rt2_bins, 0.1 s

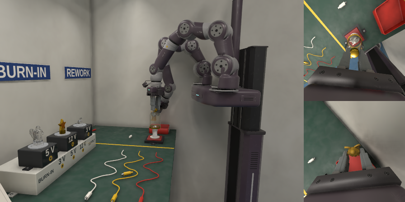R 352 -277 118, 39 -34 -86, -66 -75 0, 34. L 366 -44 198, 1 1 -100, -81 -58 -1, 26. Camera 425 1134 393, -3 -99 -13, -100 3 1

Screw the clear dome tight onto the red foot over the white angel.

0 128 128 128 128 128 128 176 128 128 119 128 128 128 212
